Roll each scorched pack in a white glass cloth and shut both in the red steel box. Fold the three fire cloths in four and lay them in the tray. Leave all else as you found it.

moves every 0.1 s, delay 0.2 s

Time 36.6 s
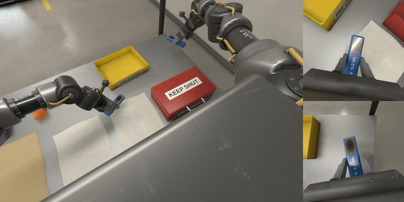C561 R541651443465588531566500575038e561570360 L453664332523591533582501443038e388580274 E469561

L538510491500518500500
L532510493500518500500
L523511494500517500500
L515510496501515500500
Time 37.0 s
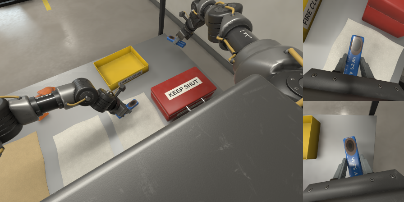C561 R541651443465588531566500575038e561570360 L469669328531591527565500424038e397582279 E469561

L506510497501509500500
L502510498500504500500
L500511499
L500512500
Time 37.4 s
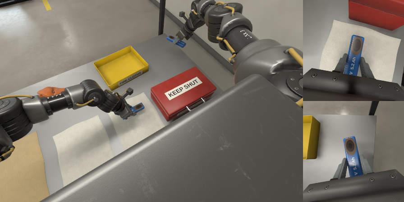C561 R541651443465588531566500575038e561570360 L474674327535591521551500414038e403585280 E469561

L499512500
L499512499
L499509499
L500506499
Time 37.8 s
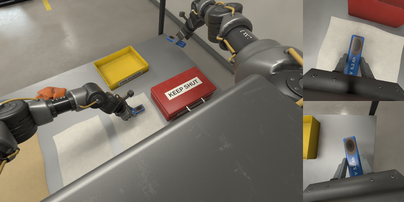C561 R541651443465588531566500575038e560570360 L474679327535591521551500414038e404588280 E469561

L500502500
hold
hold
hold
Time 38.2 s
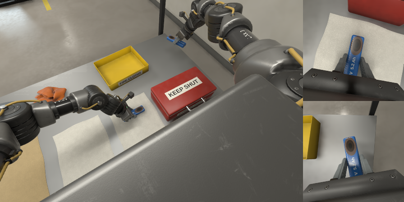C561 R541651443465588531566500575038e561570360 L474681327535591521551500414038e405589279 E469561

L500499499500500500522
hold
hold
hold
hold
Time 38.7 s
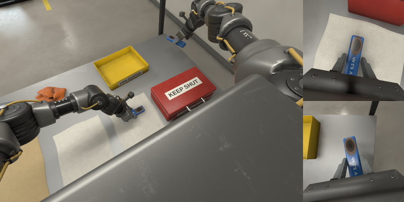C561 R541651443465588531566500575038e561570360 L474680327535591521551500414060e405589279 E469561

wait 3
R499497497500499500500 L500496500
R498495495500498500500 L499491499
R497491490500497500500 L497482498
R496487486500495500500 L495477497e487483502
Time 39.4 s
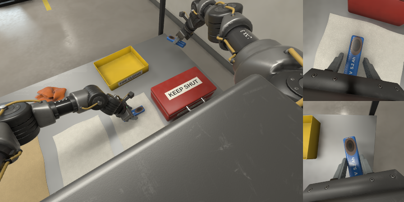C561 R540651443465588531565500576038e563569360 L474680327535591521551500414060e405588279 E469561

R493485482500494501500 L492475495
R491487479500493501500 L490476493
R488490475500492500500 L485480491499500501500
R485492472500490500500 L479483490499500502497
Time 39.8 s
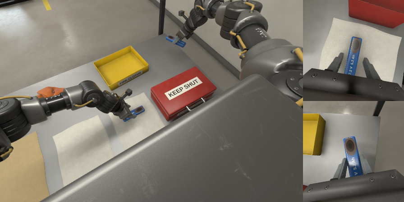C561 R538646437463588528560500580038e577566358 L472671326535591521551500414060e399582280 E469561

R481493469500489500500 L471486488498500502500
R479494466500489501500 L463487487498500502500
R476495463500490501500 L456488484498500503496e468482484
R475495461500490500500 L451488483499500503497e465480480
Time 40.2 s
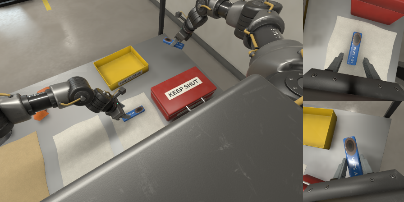C561 R532644426460588523549500587038e586565355 L463664322532593520551500414057e390577276 E469561

R472495459500489500500 L447489481498500503500
R470496458500489500500 L445491482498500503500
R469497457499489500500 L445492482498500503500
R469497457499489500500 L446493483498500503497
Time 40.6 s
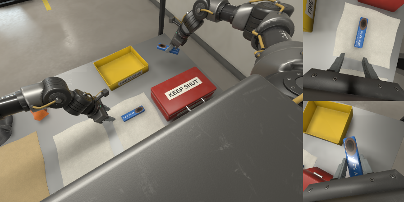C561 R522642411456588518537499593038e591565353 L443660315529594518551501414054e376570268 E469561

R470497458500489501500 L450495483498500502500e474486473
R470498459500489501500 L455496485498500503500e479486477
R471499461500490500500 L462498487e483489480
R471500462500490500500 L467499489499500502500
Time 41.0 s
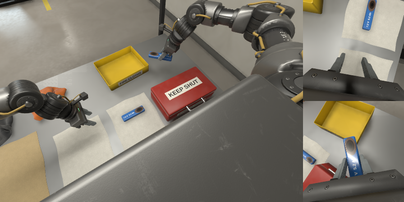C561 R510642394454588511523499597038e591567353 L423658309525595515551500414051e365565257 E469561

R471501463500491500500 L469500489499500502500
R471501463499492500500e485503505 L469500489
R471502463499492500500e482503506 L470500489499500501500
R470502462500492500500 L470500489499500501500
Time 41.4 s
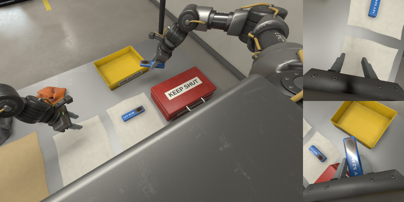C561 R500642381453588506511499599038e587568354 L411657305523596514551500414051e361562251 E469561

R470503462500491501500 L471500490499500502500
R470504462500491501500 L471500490
R471506463500492500500 L472500490499500501500
R470506462500492500500 L472500490499500501500
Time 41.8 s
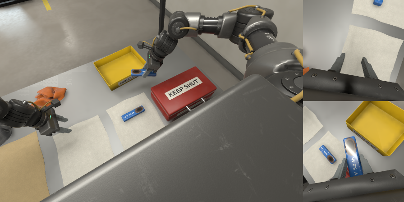C561 R488643367453588500500500600038e580570357 L399657301521597513551500414051e357561245 E469561

R470506462500492500500 L474500491
R469507462500492500500e467509503 L474500491499500502500e495494489
R469508463499491500500e465509502 L476500491e496493491
R469508464500491500500e464509500 L477500492
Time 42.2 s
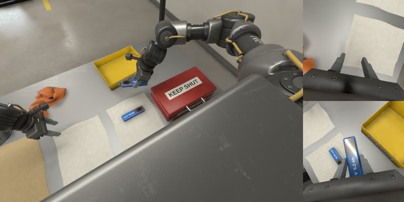C561 R475646350453588495488500599038e566576358 L387657297520597512551500414051e354559238 E469561

R469508464500492500500e463511498 L479500493500500501500
R468508464500492501500e462512496 L480500492499500501500
R468509464500492501500e461512494 L482500493499500502500
R469509465500492500500 L484500494
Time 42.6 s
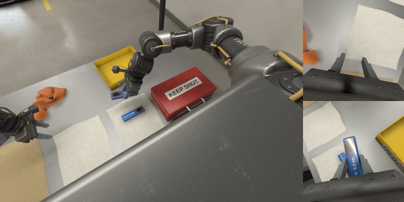C561 R462649336455588489476500597038e551580358 L378657294518598511551500414051e352557234 E469561

R469510466500492500500 L487500496
R468510467500492500500 L488500496499500501500
R468509468500492500500 L491499496499500502500
R467509468500492500500 L494499497
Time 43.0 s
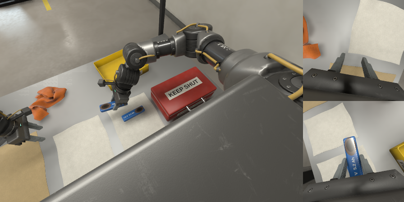C561 R450654323456588484466500594038e535585354 L372657291517598510551500414051e351557232 E469561

R467510468500493500500 L496500498
R465511468500494501500
R462513467500496501500e457507477
R458514466500497500500
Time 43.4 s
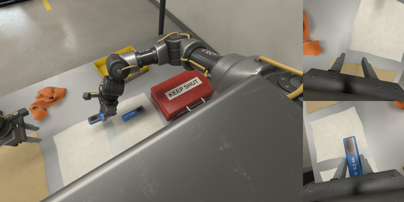C561 R436658310458588479456500590038e519589348 L370657290515598510551501414051e351556232 E469561

R457516465500498500500
R458517466500498500500
R463518470500498501500
R469516476500497501500
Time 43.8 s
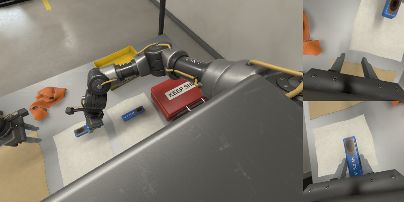C561 R420664297459588477452500588038e502592335 L370657290515598510551501414051e351556232 E469561

R480515485
R489514491 L501499500499500501500
R497514497500499500500
R500513499
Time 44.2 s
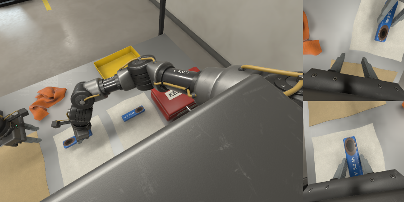C561 R409671289459588476449500586038e493594326 L370657290515598510551501414051e352556232 E469561

R501512500 L500500500
R500511500
R500509500
R501509501
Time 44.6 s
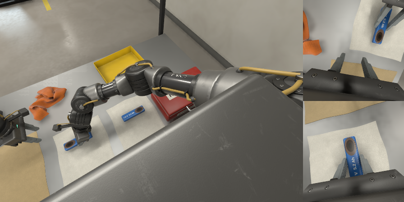C561 R408676288460588476449500586038e492597323 L370657290514599509551500414051e352556233 E469561

R501506500
R501504500
R500501500
hold
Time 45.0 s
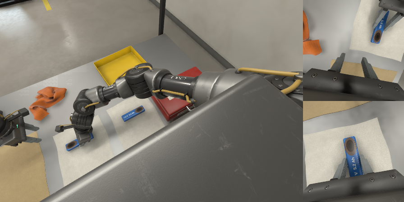C561 R408680288460588476449500586038e492598322 L370657290514599509551500414051e352556233 E469561

hold
hold
R500499500501500500520
hold
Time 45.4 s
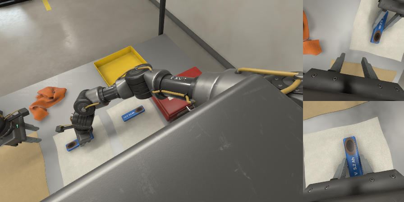C561 R408680288460588476449500586038e492598322 L370657290515599509551500414051e352556233 E469561

hold
hold
hold
hold
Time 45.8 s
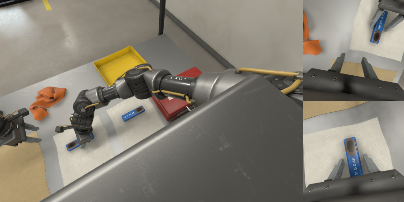C561 R408680288460588476449499586058e492598322 L370657290514599509551500414051e352556233 E469561

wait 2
R501496500
R502492501
R503485502
R506481504e504489514
R509481506500500499500
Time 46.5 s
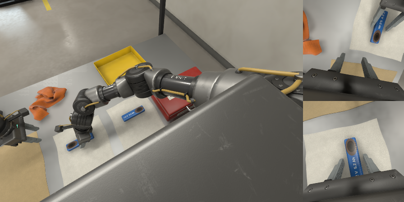C561 R408678288460588477449499586058e492597323 L370657290514599509551500414051e352556233 E469561

R510485510501500497495 L502501500500500500495
R510491524504500493500 L506507502500500501500
R508494538507500489500 L511513504499500501500
R506497545508500486495 L515518505499500502495
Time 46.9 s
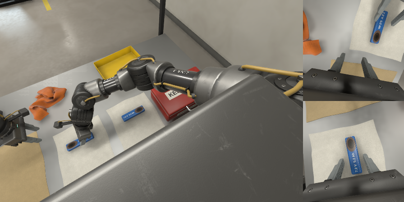C561 R412671293463590478449500586053e493592329 L370658291514599509551500414046e352557233 E469561

R504499542508500486500 L516521506499500502500
R502501531506500489495 L515521506499500501497
R501503520504500493500 L514520506500500500496
R501507513503500495495 L513519506
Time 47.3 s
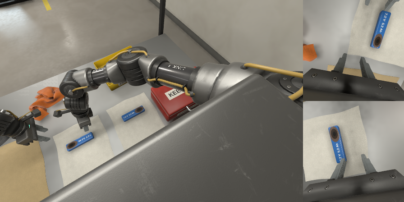C561 R414670307478597487449500586043e487585327 L376665292512599507551500414038e354561237 E469561

R501510511503500496500 L512519506
R501513508503500496497 L512519507
R500514506503500497500 L511518506
R500512503502500498500 L508514504
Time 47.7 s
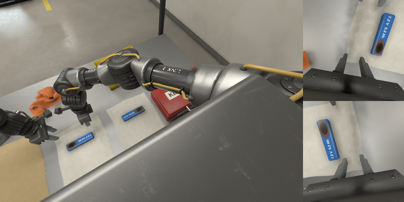C561 R414674313485599491449500586035e480582320 L381674295512599508551500414037e358568243 E469561

R500508501501500498500 L505509503500500501497
R501505501
hold
hold
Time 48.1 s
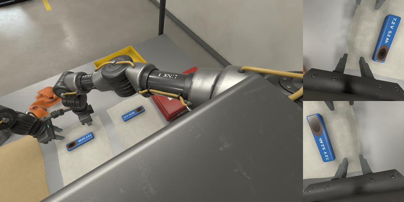C561 R414678314488599493449500586035e478583315 L383678297512599507551500414037e360571245 E469561

hold
hold
hold
hold
